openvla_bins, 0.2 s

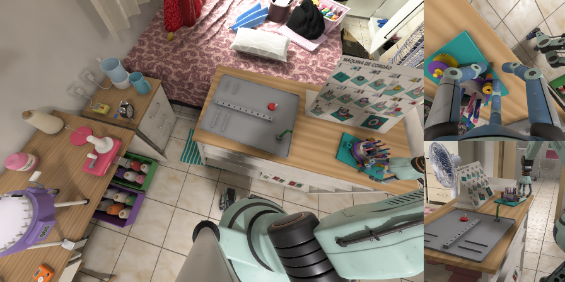R 727 141 633, -1 36 93, -100 -1 0, 32, tips 0 -25 147, 21 12 147, -17 16 146. Base. Camera 704, 0 -36 -93

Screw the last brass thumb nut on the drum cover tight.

126 124 130 128 128 128 59 128 128 128 128 128 128 127 129 128 128 128 128
